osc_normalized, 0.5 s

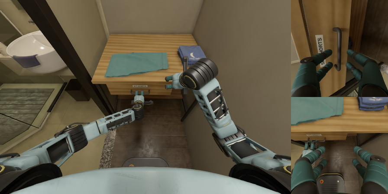R 471 -151 310, 58 0 -82, 0 -100 0, 65, tips 19 -41 131, 19 41 131, -19 41 131, -19 -41 131. L 574 41 70, 87 0 -50, -50 0 -87, 34, tips 19 25 131, 19 -25 131, -19 -25 131, -19 25 131. Base. Head 0 55. Camera 125 0 693, 57 0 -82, 0 -100 0

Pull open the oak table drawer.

[0.000, 0.000, 0.000, 0.000, 0.000, 0.000, -0.18, 0.000, 0.000, 0.000, 0.000, 0.000, 0.000, 0.000, 0.000, 0.000, 0.000, 0.000, 0.000, 0.158, -0.004, -0.087, 0.000, 0.000, 0.000, 0.39, 0.000, 0.000, 0.000, 0.000, 0.000, 0.000, 0.000, 0.000, 0.000, 0.000, 0.000, 0.000, 0.000, 0.000, 0.000, 0.000, 0.000]
